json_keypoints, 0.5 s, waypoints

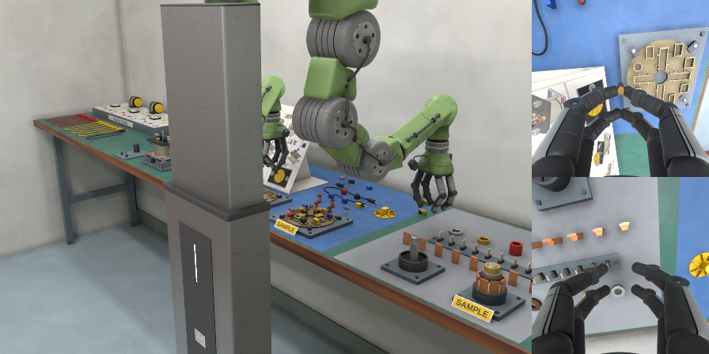R 464 -170 105, 0 0 -100, 14 99 0, 32, tips 18 -24 146, 18 24 147, -18 24 147, -18 -23 147. L 371 405 106, 0 -2 -100, -100 8 -1, 4, tips 19 10 146, 18 -10 146, -18 -4 146, -18 6 145. Base. Camera -753 -1022 641, 58 76 -30, 79 -61 -2
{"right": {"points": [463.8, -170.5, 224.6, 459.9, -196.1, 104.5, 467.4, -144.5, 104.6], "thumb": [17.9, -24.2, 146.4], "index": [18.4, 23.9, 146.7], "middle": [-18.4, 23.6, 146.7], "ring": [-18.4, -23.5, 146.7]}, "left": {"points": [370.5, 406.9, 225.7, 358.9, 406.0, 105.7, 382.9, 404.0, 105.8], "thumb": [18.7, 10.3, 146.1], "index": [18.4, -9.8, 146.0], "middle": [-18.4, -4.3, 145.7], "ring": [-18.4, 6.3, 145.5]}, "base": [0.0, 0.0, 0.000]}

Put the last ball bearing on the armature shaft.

{"right": {"points": [463.9, -170.5, 224.5, 460.0, -196.3, 104.5, 467.5, -144.4, 104.6], "thumb": [18.0, -24.4, 146.5], "index": [18.4, 23.5, 146.1], "middle": [-18.4, 23.7, 146.0], "ring": [-18.4, -23.8, 146.1]}, "left": {"points": [336.9, 457.7, 224.8, 327.1, 458.1, 104.8, 347.0, 456.3, 104.8], "thumb": [18.7, -2.3, 140.3], "index": [18.4, 9.1, 136.8], "middle": [-18.4, 12.6, 136.6], "ring": [-18.4, -10.7, 136.6]}, "base": [0.0, -0.1, 0.000]}
